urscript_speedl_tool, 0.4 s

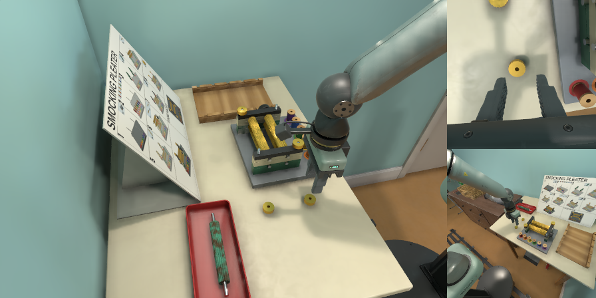R 193 539 439, 0 100 0, -8 0 100, 35. Camera 612, -1 71 71, 100 1 0

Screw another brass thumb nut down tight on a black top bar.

speedl(in_tool([-0.003, -0.012, 0.019, -0.01, -0.01, -0.31]), a=5)
rq_move(173)
